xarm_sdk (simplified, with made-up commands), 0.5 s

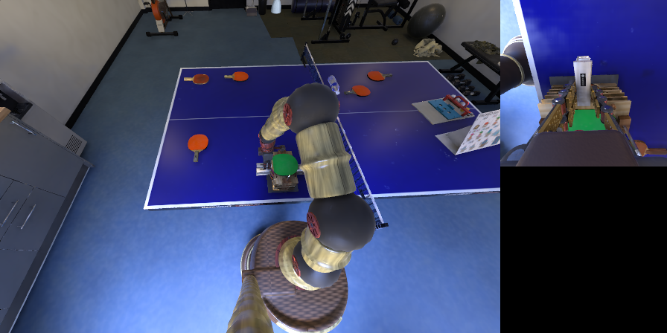R 547 63 164, 0 -7 -100, 100 1 0, 29. Base. Head -3 60. Camera 44 189 1038, 49 -3 -87, -5 -100 0
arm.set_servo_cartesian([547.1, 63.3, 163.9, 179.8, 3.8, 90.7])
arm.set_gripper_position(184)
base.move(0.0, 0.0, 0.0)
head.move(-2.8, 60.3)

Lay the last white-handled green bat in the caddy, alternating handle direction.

arm.set_servo_cartesian([547.6, 61.7, 147.1, 179.8, 4.1, 90.7])
arm.set_gripper_position(1)
base.move(-0.1, -0.2, 0.0)
